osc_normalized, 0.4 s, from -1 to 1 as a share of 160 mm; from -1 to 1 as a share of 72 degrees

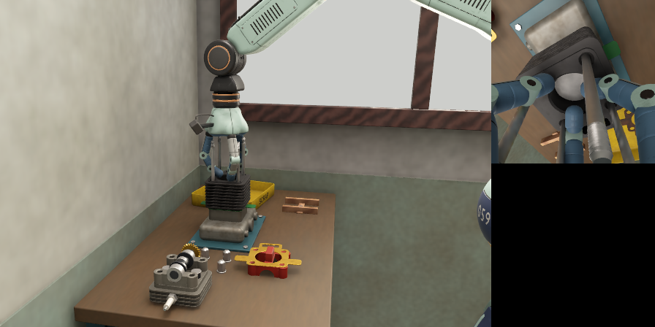R 586 -167 143, -1 2 -100, 34 -94 -2, 27, tips 0 -27 143, 15 8 141, -17 11 142. Base. Camera 521 792 411, 2 -97 -25, -100 -3 1

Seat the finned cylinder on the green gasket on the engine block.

[0.001, -0.002, 0.232, 0.000, 0.000, 0.000, 0.88, 0.000, 0.026, -0.002, -0.020, -0.011, 0.002, 0.012, -0.010, 0.003, 0.000, 0.000, 0.000]
